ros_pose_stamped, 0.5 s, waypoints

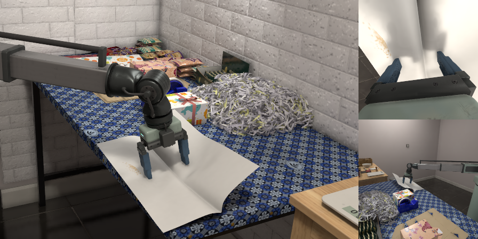R 76 -988 24, 14 -15 -98, 66 -72 20, 94. Camera -983 -1288 597, 90 23 -37, 27 -96 6
pose: {position: {x: 0.0757, y: -0.9881, z: 0.0245}, orientation: {x: 0.927, y: 0.361, z: 0.036, w: 0.096}}
gripper: {position: 0.0940}

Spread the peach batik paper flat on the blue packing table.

pose: {position: {x: 0.0793, y: -0.9911, z: 0.0128}, orientation: {x: 0.932, y: 0.363, z: 0.002, w: 0.003}}
